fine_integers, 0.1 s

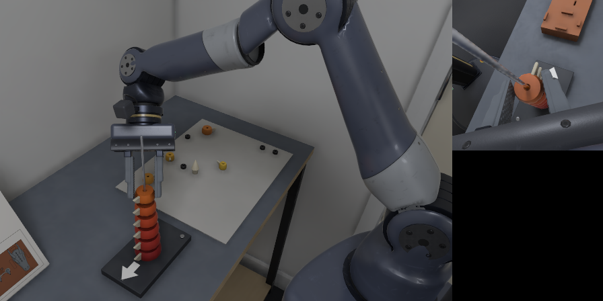R 401 312 182, -58 31 -76, 49 87 -2, 36. Base. Camera -69 516 661, 62 -51 -60, -58 -81 8
40092,31155,18162,-6298,-23561,-2062,3649,0,0,0

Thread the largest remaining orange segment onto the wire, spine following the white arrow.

40080,31192,18170,-6291,-23565,-2070,4794,-1,2,2
